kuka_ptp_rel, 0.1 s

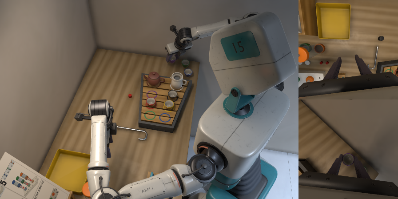R joints 112 48 -123 93 -100 64 73, 591 -334 52, 37 -17 -91, -41 -91 0, 46. L joints 102 66 -85 110 -80 103 -95, 410 320 138, 0 0 -100, 64 -77 0, 56. Torso joints 292. Base. Camera -95 645 1159, 41 -47 -78, -76 -65 -1

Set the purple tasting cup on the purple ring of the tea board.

R: PTP_REL {A1 2.53, A2 -0.72, A3 0.38, A4 0.28, A5 2.11, A6 2.13, A7 -0.59}
R: GRIP(40.0)
